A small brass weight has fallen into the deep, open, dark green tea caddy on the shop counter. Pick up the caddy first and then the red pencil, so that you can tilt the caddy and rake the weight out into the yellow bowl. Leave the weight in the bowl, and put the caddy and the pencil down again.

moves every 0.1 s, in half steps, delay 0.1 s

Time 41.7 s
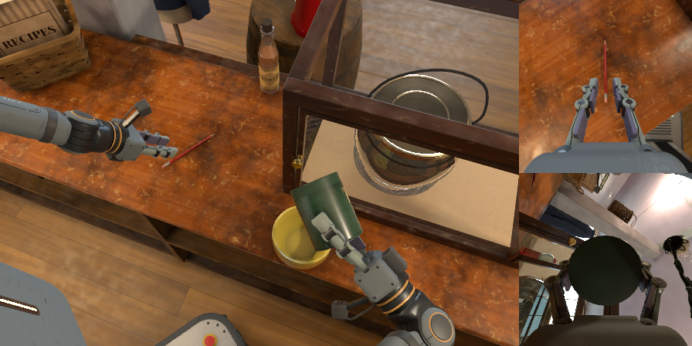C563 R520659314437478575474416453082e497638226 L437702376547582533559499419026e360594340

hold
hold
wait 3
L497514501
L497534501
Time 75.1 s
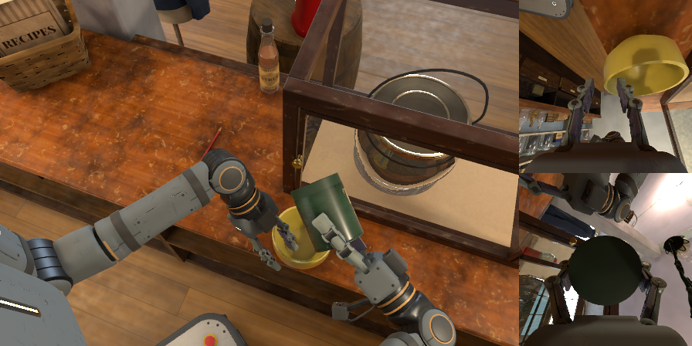C563 R520659314437478575473416453082e496639226 L502702311542582461568500573040e410646289

hold
hold
hold
hold
hold
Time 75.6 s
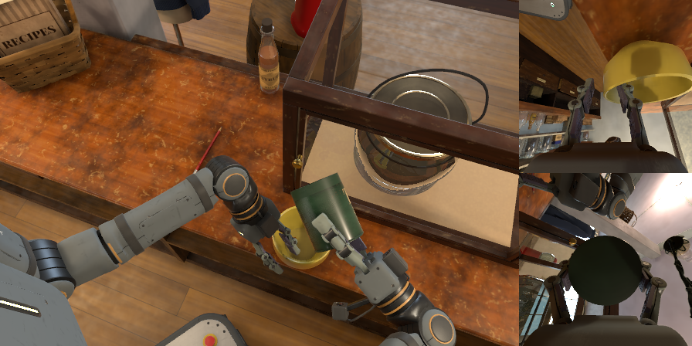C563 R520659314437478575473416453082e496639226 L503706311542582462568500574040e412646288

L497498501
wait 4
L498498499500500500460
hold
hold
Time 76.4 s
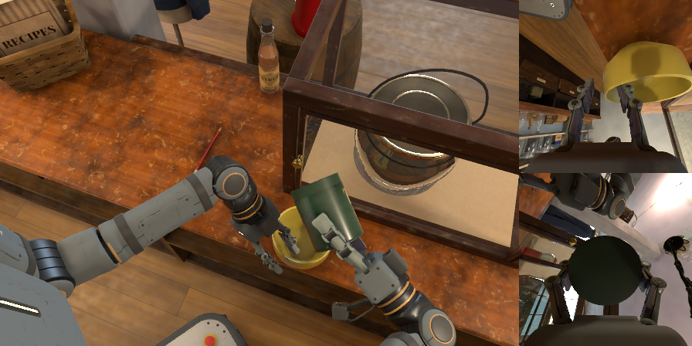C563 R520659314437478575473416453082e496639226 L502706311542582462568500574040e411646288

hold
hold
hold
hold
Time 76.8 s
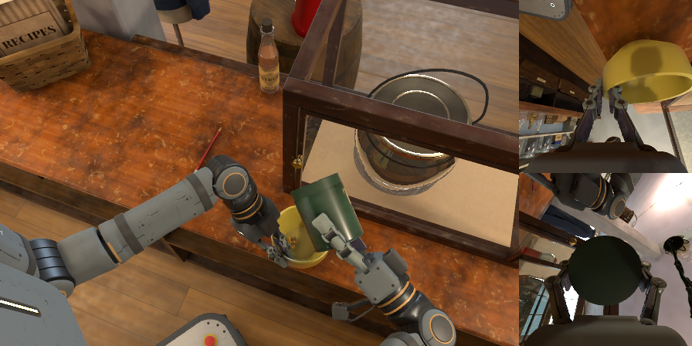C563 R520659314437478575473416453082e496639226 L502706311542582462568500574008e412646289

hold
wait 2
L498480499
L498460496
L489428488495496497500
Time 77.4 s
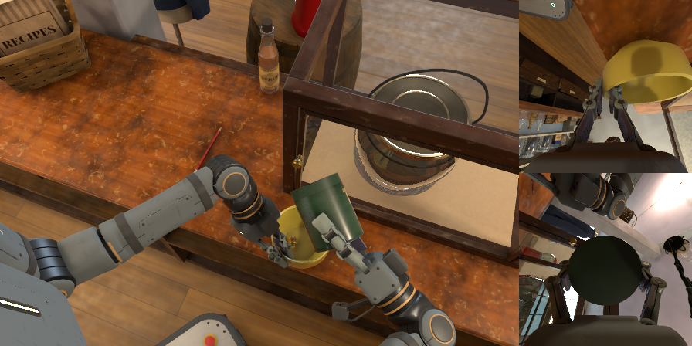C563 R520659314437478575473416453082e496639226 L502706311541583461568501574007e412646289

L470412479489492495500
L431426483487480499500
L395460498487468502500
L379494531492458505500
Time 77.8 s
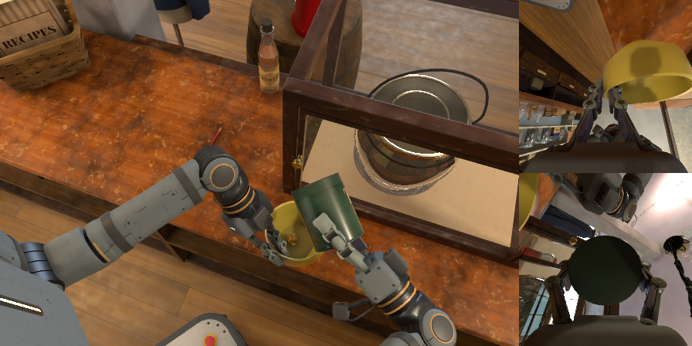C563 R520659314437478575473416453082e496639226 L498694309543581459564504577007e405646287

L384514565499454506500
L407518597502456508500
R500498500 L431516619504458509500
L454510634505462508500
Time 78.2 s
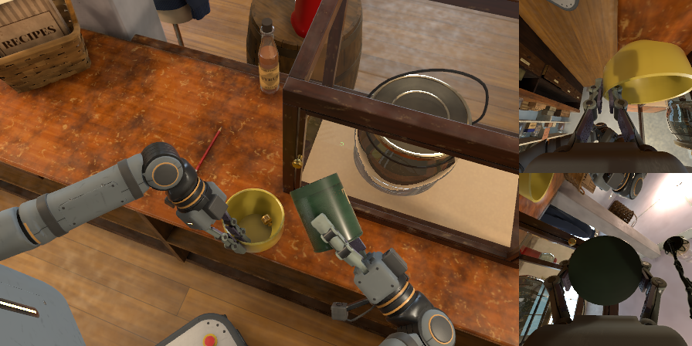C563 R520659314437478575473416453082e496639226 L479695317549581469542509590007e380638298

L468504643507464507500
L478496646511466505500
L480492645511466505500
L482488647511468502500
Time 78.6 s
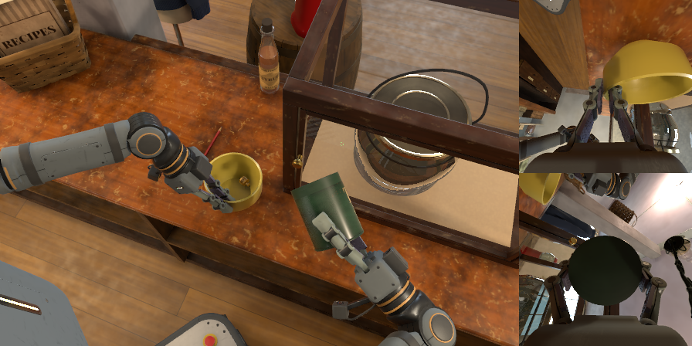C563 R520659314437479575473416453082e497639226 L473697341551584480522510597007e372628319

L485486646511468502500
L484482648512468500500
L482480647513468501500
L478480646513468498500
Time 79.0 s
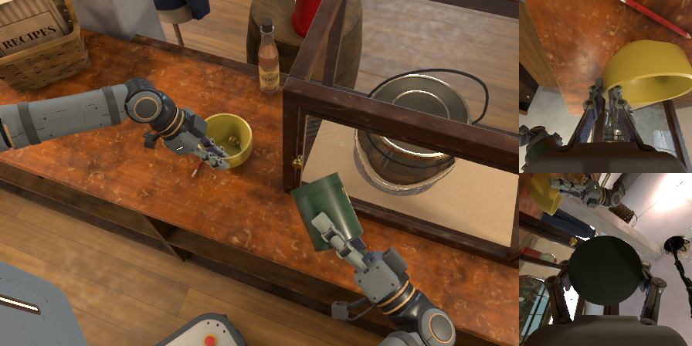C563 R520659314437479575473416453082e496639226 L470696365552585493503507600007e373621331

L476478645513468498500
L471482645514464497500
L469486641512462496500
L468502628510458495500
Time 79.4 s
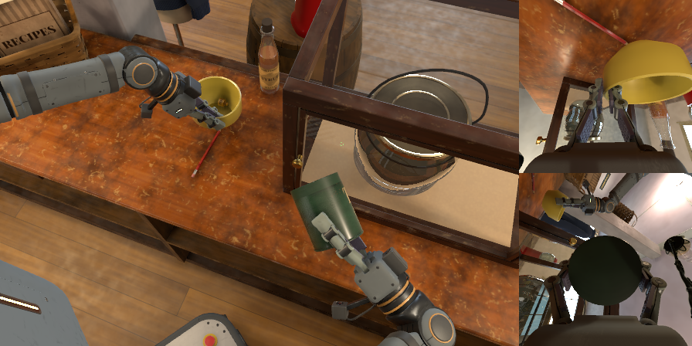C563 R520659314437479575473416453082e496639226 L467693390553585506485502599007e376617339

L470518609506456494500
L477542571506462494500
L488558535503474495500
L495558508504486498500
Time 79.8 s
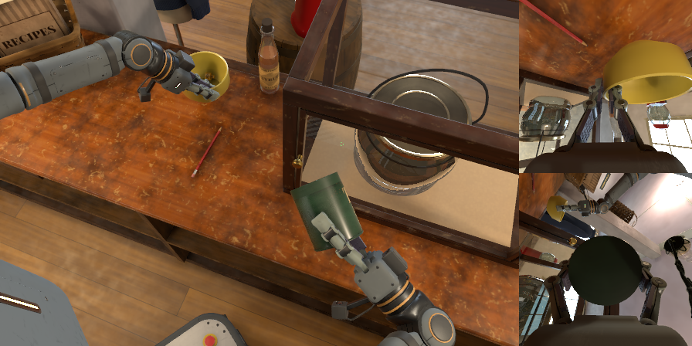C563 R520659314437479575473416453082e496639226 L462696410552583521462501592007e381619340

L500546496
L500524493
L500514493503500502532
hold
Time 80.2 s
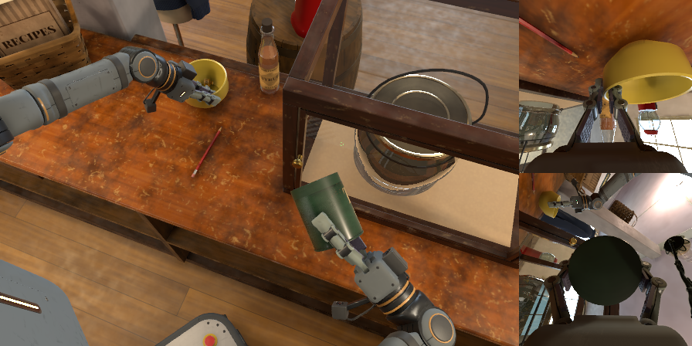C563 R520659314437479575473416453082e496639226 L462705411552582524456502590007e387625337

hold
hold
hold
L499498497
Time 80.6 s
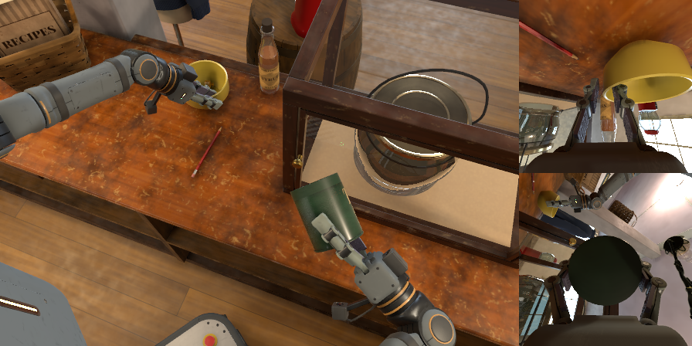C563 R520659314437478575473416453082e496639226 L462706411552582525456500590029e387626337

hold
hold
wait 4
L500496496
hold
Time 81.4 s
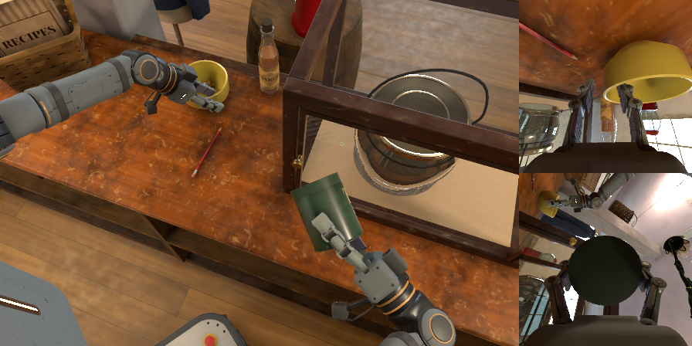C563 R520659314437478575473416453082e496639226 L462706411552582525456500590040e387626337

hold
hold
L496484495
L493466496
L487436494
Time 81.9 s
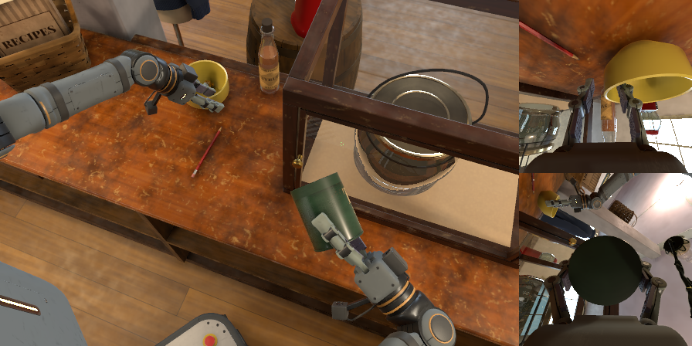C563 R520659314437478575473416453082e496639226 L462705411552582525456500590040e387626337

L485414491496500500540
L492402474485496498540
L508402453472494496540
L530416425463492496540
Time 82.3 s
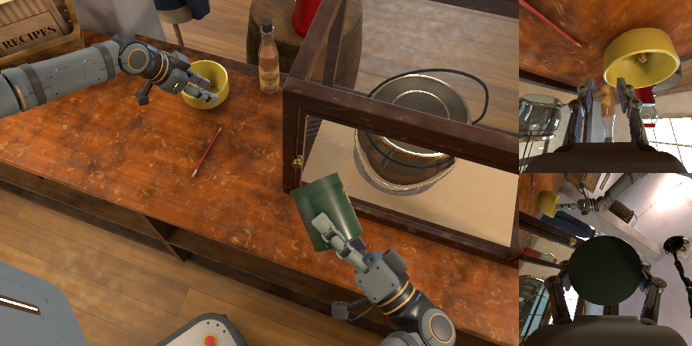C563 R520659314437478575473416453082e497639226 L460694410552582524455502589040e378616341

L548432403459494494540
L561446387459494491540
L565452380461496490532
L563452376461496490500
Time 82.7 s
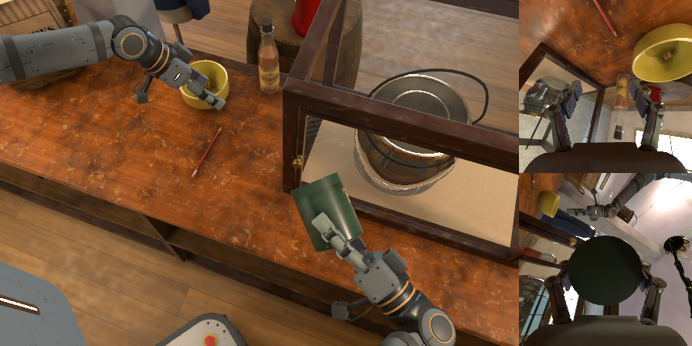C563 R520659314437478575473416453082e497639226 L466682396554584509452522585088e373605346

L560450377462496488500
L557448378462496488500
L556444379462496488500
L556442379462496488500
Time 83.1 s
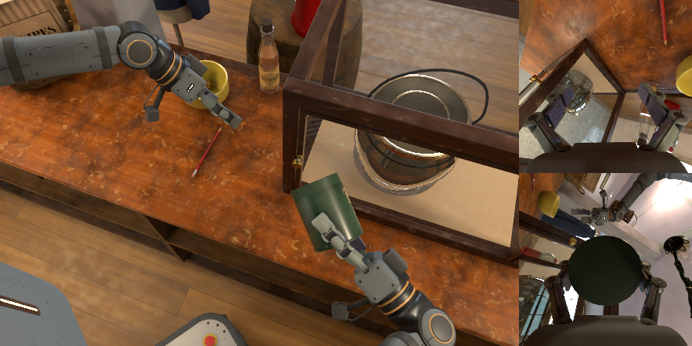C563 R520659314437478575473416453082e496639226 L477674376558581493451542577106e373605346

L555438381461494487500
L554434383459494486500
L553430384459492486500
L553426384457492485500
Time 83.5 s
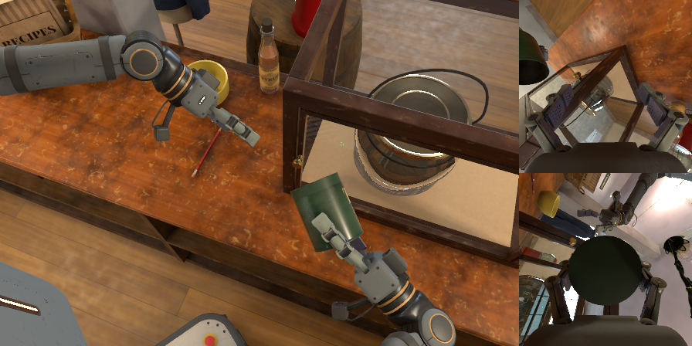C563 R520659314437478575473416453082e496639226 L486665357564574478452560564106e373607345

L552426389457492485500
L551428395457492485500
L551434407457490485500
L547452424459488486500
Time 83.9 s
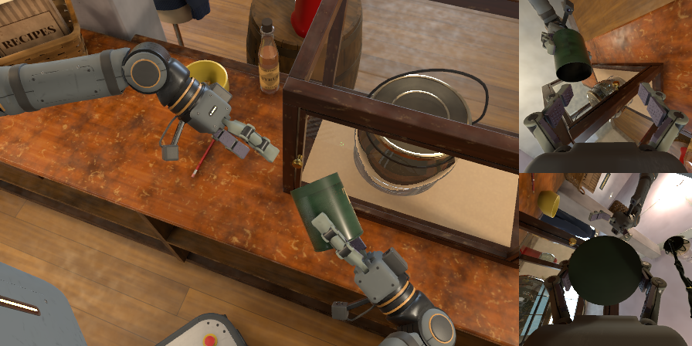C563 R520659314437478575473416453082e496639226 L495653339570562465455577545106e375615340

L545472443462486486500
L541494460471488489500
L536508473483492494500
L525510483
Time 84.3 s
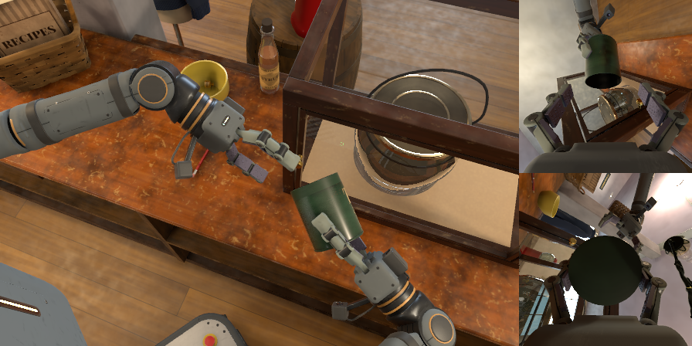C563 R520659314437478575473416453082e496639226 L502648328578548459458588524106e381628329

hold
hold
hold
hold
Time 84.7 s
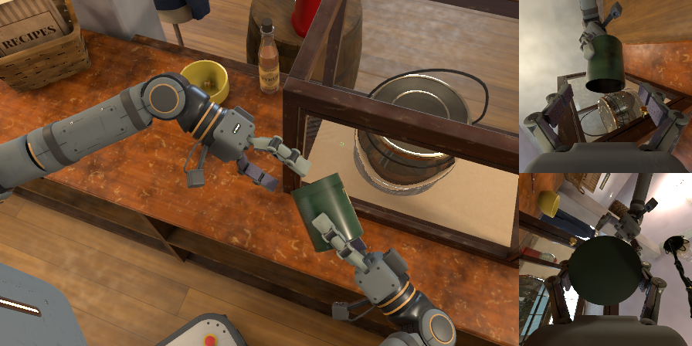C563 R520659314437478575473416453082e496639226 L506649327579546458459589520106e385634322

hold
L510504492
L523512486
L543522477
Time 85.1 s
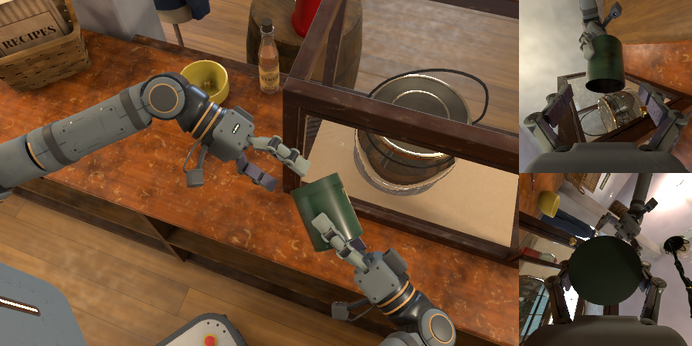C563 R520659314437478575473416453082e496639226 L506649327578546458459589520106e386635322

L554530470
L559532466
L556530467
L545524474
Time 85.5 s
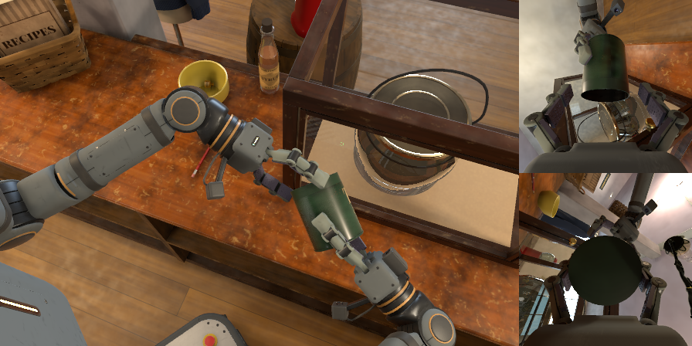C563 R520659314437478575473416453082e496639226 L514654323579546458459589520106e398643309

L532518480
L517510487
hold
hold
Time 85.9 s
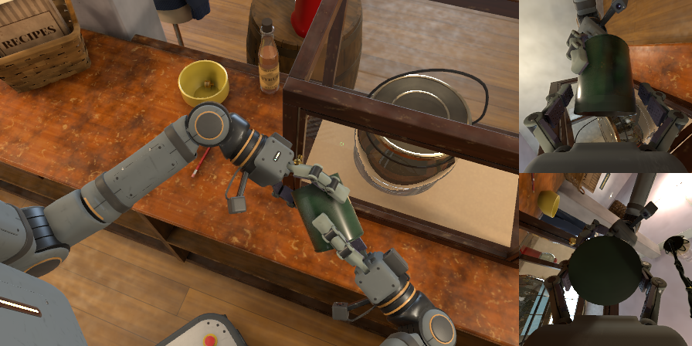C563 R520659314437478575473416453082e496639226 L521658319579546458459589520106e407646301

hold
L498498499500500500460
L498498499500500500460
L498498499500500500460
L499498497500500500460
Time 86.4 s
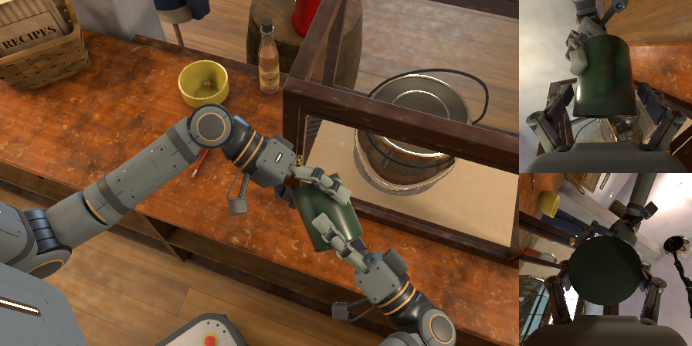C563 R520659314437478575473416453082e496639226 L521658319578546458459589520100e408646300

L499498497500500500460
L499498497500500500490
L498498499500500500490
L498498499500500500490
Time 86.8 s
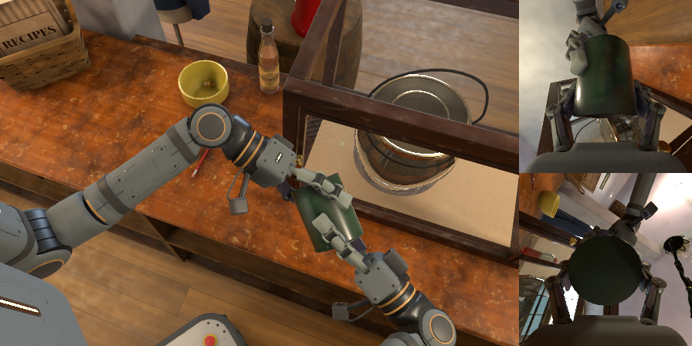C563 R520659314437478575473416453082e496639226 L521658319578546458459589520081e408646300

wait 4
R498498499500500500524
hold
hold
hold
R498498496
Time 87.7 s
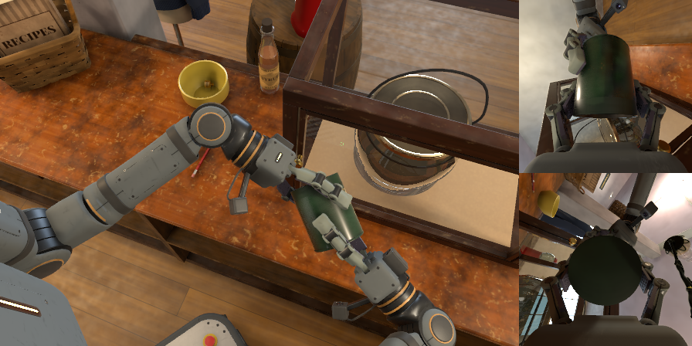C563 R520659314437478575473416453091e496639226 L521658319578546458458589520080e408646301

hold
hold
hold
hold
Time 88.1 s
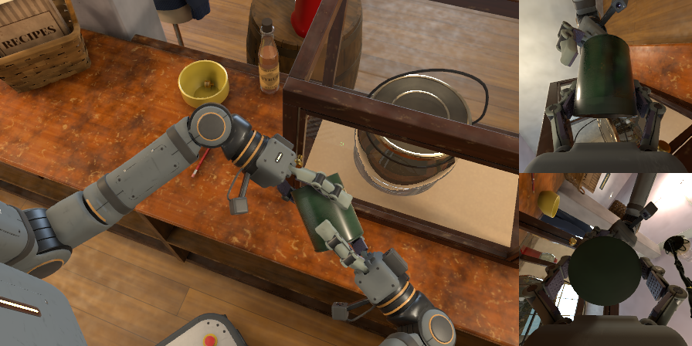C563 R520659314438478575473416453106e496639226 L521658319578546458459589520080e408646300

R506500490
R515502479
R528508463
R536510454 L497496498
R536510454 L486492510502500501500
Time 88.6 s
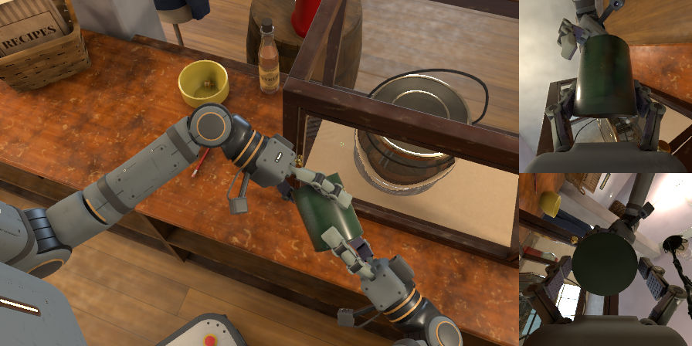C563 R523660310437479575473416453106e498639225 L521658319578546458459589520080e408646300

R529508461 L470488526502498504500
R516504477 L444486541508492514500
L420486549511486523500
R498498496 L405494547518480532500
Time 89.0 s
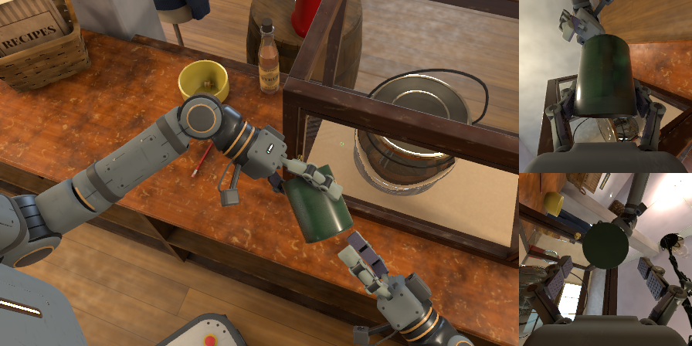C563 R528662305438478575473416453106e502638222 L516657323577550461454586521080e403644306

L402506545519478538500
L404520541519476538500
R499498497 L406532545518476539500
L408542549518476539500
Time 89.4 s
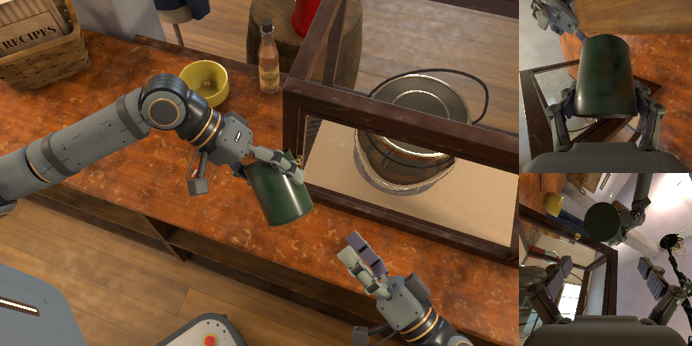C563 R528662305437478575473416453106e503638222 L500658331569569477435573522080e387637318

L409550556520474540500
L407554562521474539500
L406554569521472539500
L403554574522472537500
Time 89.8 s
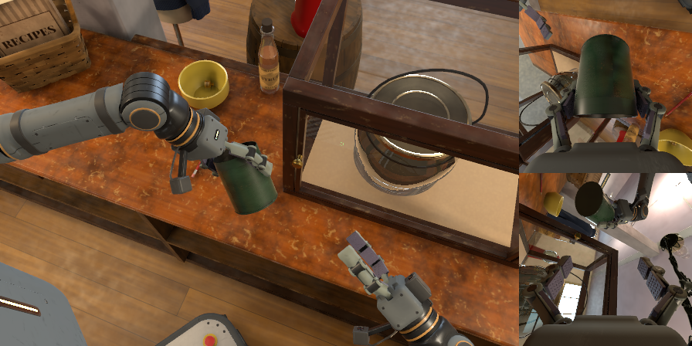C563 R528662305437478575473416453106e503638222 L485666341554584494418554518080e375626328

L401552580523470535500
L400552586524468534500
L396552591524468534500
L395550593525468532500
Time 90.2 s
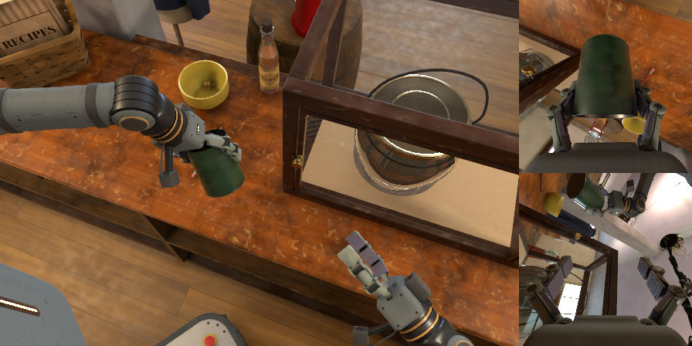C563 R528662305437478575473416453106e503638222 L469676354535593512407535509080e369614336

L392548595523470531500
L390544594524470529500
L388542593523470528500
L386538589522470525500
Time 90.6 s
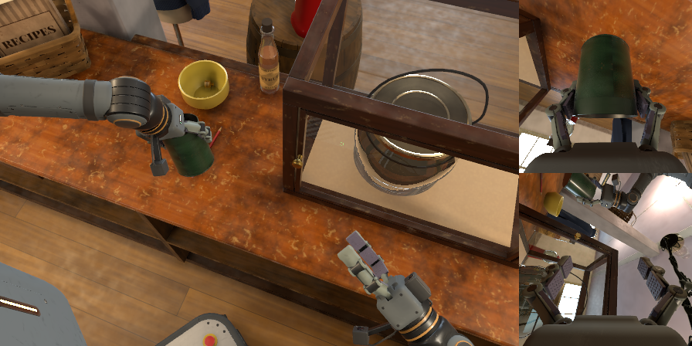C563 R528662305437478575473416453106e503638222 L451684370516594529402518495080e367604341

L381536586520472524500
L380532583521472523500
L377530581520472522500
L376524578520472522500
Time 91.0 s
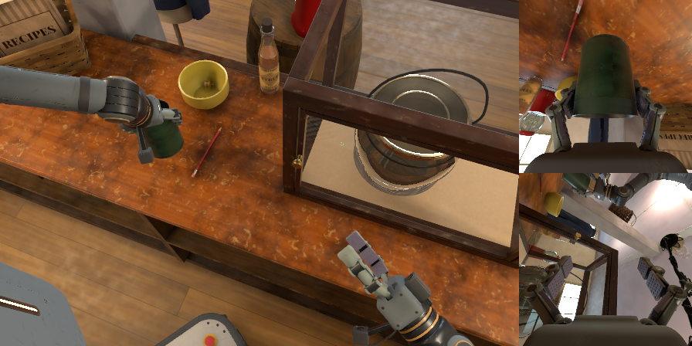C563 R528662305437478575473416453106e503638222 L432691385498591541402506481080e366598344

L373520576521472520500
L376518571523470519500
L384522565525468516500
L416536544523470509500
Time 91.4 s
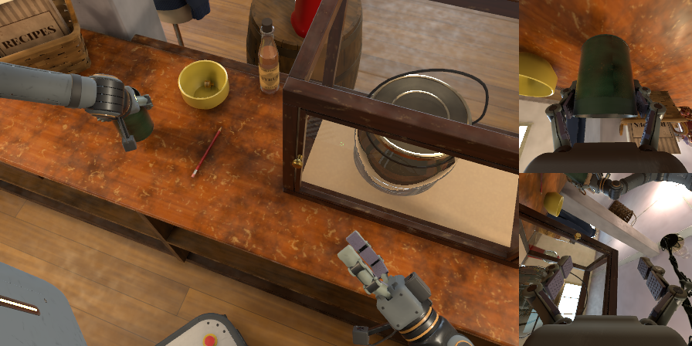C563 R528662305437479575473416453106e503638222 L412695398480585550406499465080e365595345

L453548523517476503500
L483552504
L499544494504494500500
L501526494
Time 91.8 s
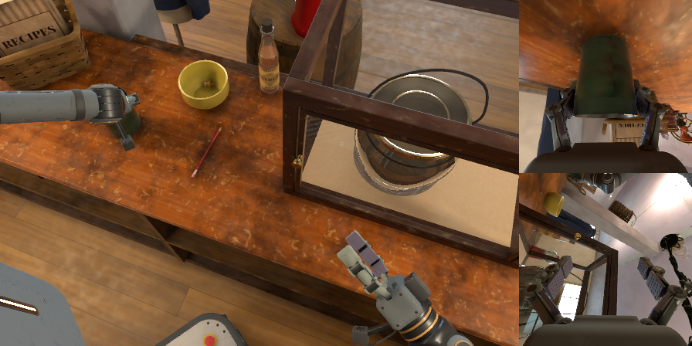C563 R528662305437479575473416453106e503638222 L404703403471579554412500453080e365609335

L501512494500500500525
hold
hold
hold
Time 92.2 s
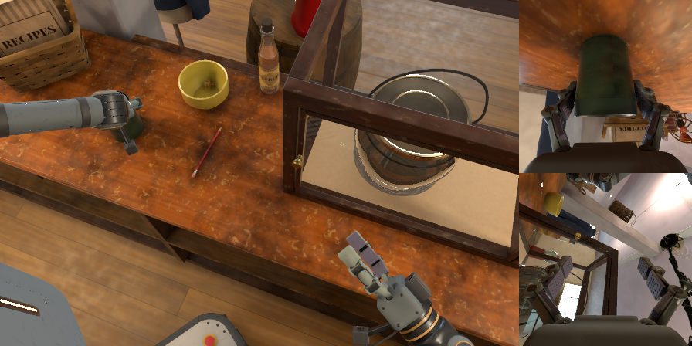C563 R528662305437479575473416453106e503638222 L404705402471579554412500453091e366614332

hold
hold
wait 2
L503490492
L506480487
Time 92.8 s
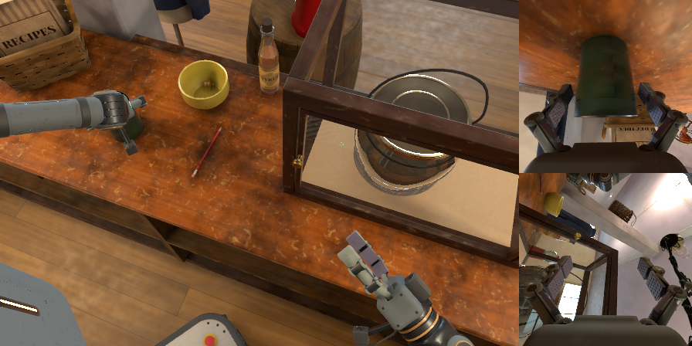C563 R528662305437478575473416453106e503638222 L404705402471579554412500453106e366614332

L512466477
L516454470
L529438461
L540426454
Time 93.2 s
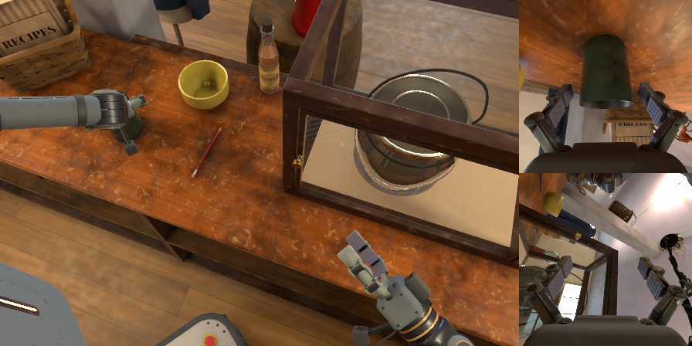C563 R528662305437478575473416453106e503638222 L406700399471579554412500453106e364610334

L550420453
L549424455
L540438466
L530454474
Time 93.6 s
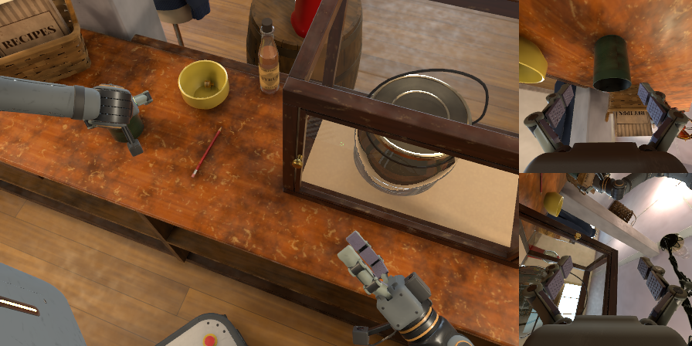C563 R528662305437478575473416453106e503638222 L414688392472579554412500453106e364599342

L517472484
hold
hold
hold
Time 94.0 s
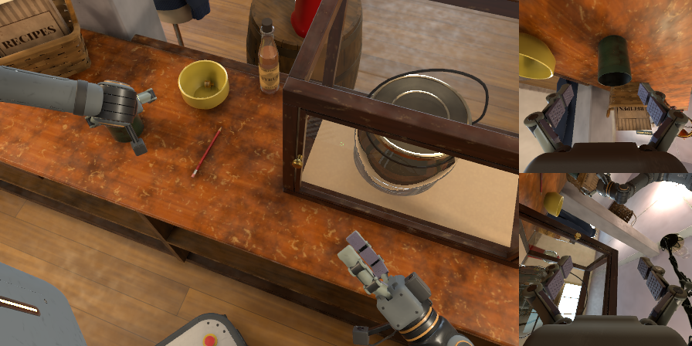C563 R528662305437478575473416453106e503638222 L417684389471579554412500453106e366595345

hold
hold
hold
hold
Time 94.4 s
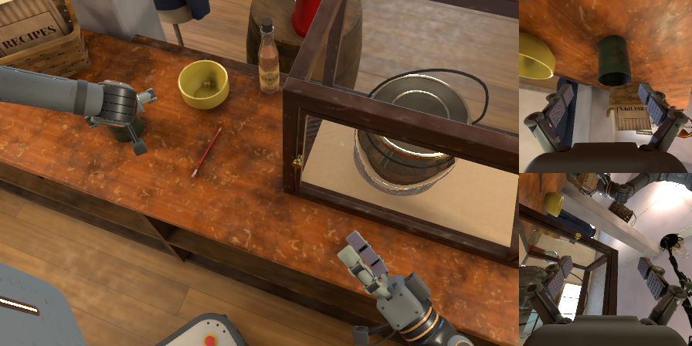C563 R528662305437478575473416453106e503638222 L417684389471579554412500453106e366595345

hold
hold
hold
hold
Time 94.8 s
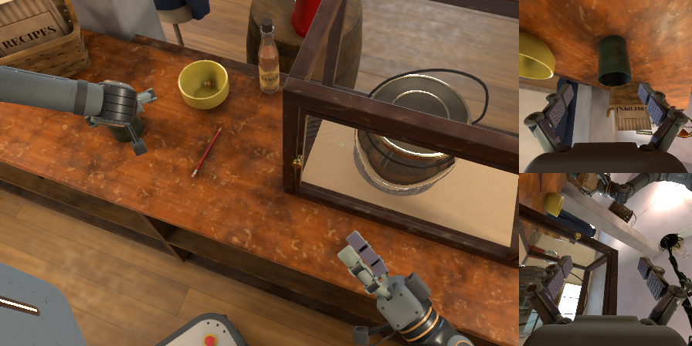C563 R528662305437478575473416453106e503638222 L417684389471579554412500453106e366595345

done
